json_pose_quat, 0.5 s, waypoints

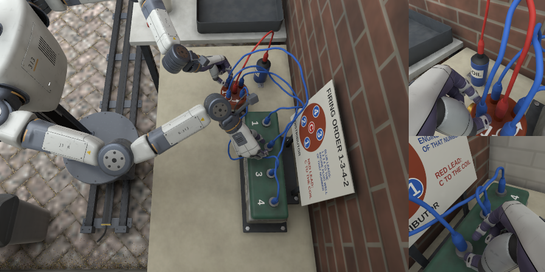R 829 -245 158, 61 13 -78, 21 -98 0, 12, tips 15 27 124, 16 63 125, 7 45 75, -10 40 65, -21 39 59. L 718 13 149, 51 -35 -79, -57 -82 0, 9, tips 19 -29 124, 17 -61 126, 7 -45 63, -10 -43 56, -22 -42 51. Base. Camera 666 -543 1031, -3 36 -93, 100 0 -3
{"right": {"position": [0.829, -0.245, 0.158], "rotation": [0.034, -0.939, -0.102, -0.326], "gripper": 0.012, "thumb": [0.015, 0.027, 0.124], "index": [0.016, 0.063, 0.125], "middle": [0.007, 0.045, 0.075], "ring": [-0.010, 0.040, 0.065], "little": [-0.021, 0.039, 0.059]}, "left": {"position": [0.718, 0.013, 0.149], "rotation": [0.097, 0.903, -0.282, 0.311], "gripper": 0.009, "thumb": [0.019, -0.029, 0.124], "index": [0.017, -0.061, 0.126], "middle": [0.007, -0.045, 0.063], "ring": [-0.010, -0.043, 0.056], "little": [-0.022, -0.042, 0.051]}, "base": [0.000, 0.000, 0.000]}

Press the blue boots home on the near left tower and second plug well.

{"right": {"position": [0.832, -0.243, 0.165], "rotation": [0.035, -0.939, -0.102, -0.326], "gripper": 0.019, "thumb": [0.015, 0.026, 0.124], "index": [0.015, 0.075, 0.125], "middle": [0.006, 0.043, 0.075], "ring": [-0.010, 0.040, 0.066]}, "left": {"position": [0.718, 0.013, 0.150], "gripper": 0.000, "thumb": [0.015, -0.036, 0.123], "index": [0.016, -0.056, 0.124], "middle": [0.006, -0.044, 0.073], "ring": [-0.010, -0.040, 0.065], "little": [-0.021, -0.039, 0.059]}}
